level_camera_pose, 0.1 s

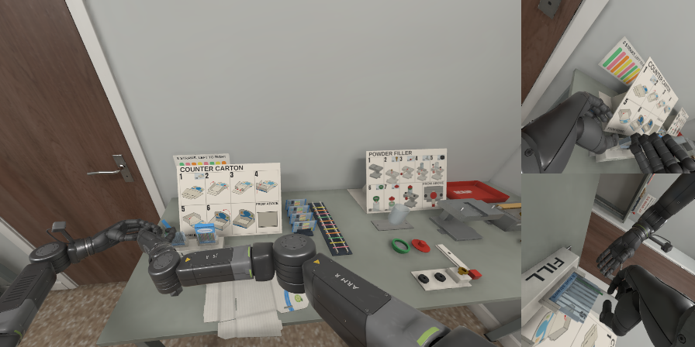R -328 487 405, -4 20 98, -100 8 -5, 4, tips 17 33 106, 18 60 107, 7 44 70, -10 42 61, -21 39 55. L -410 508 409, 98 18 11, 13 -14 -98, 30, tips 15 -24 125, 21 -69 126, 4 -69 125, -12 -70 122, -27 -72 109. Base. Camera 1439, 0 54 84, 100 -1 0
R418622351496520598400508495004t500500500i500500500m500500500r500500500l500500500 L398627352598518511513486402030t500500500i500500500m500500500r500500500l500500500 B500500500

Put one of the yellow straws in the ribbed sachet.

Rt500499500i499501501m499500503r500498504l501500503 L398627352598518510513486402029i500501500l500501500
